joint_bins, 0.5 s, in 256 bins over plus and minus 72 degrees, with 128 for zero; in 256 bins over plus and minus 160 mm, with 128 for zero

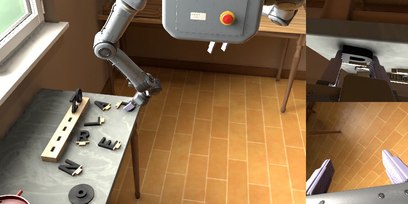R joints 52 13 -63 57 -71 -25 -109, 534 -38 1028, 0 27 -96, 71 -68 -19, 94. L joints 5 37 -76 75 20 -78 -44, 228 387 819, 11 67 -73, -99 17 1, 53. Torso joints 698. Base. Camera -1203 -28 1961, 78 16 -60, 19 -98 -1

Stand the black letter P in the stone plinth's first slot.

128 128 128 128 128 128 128 255 128 134 126 139 133 123 131 116 128 128 128 128
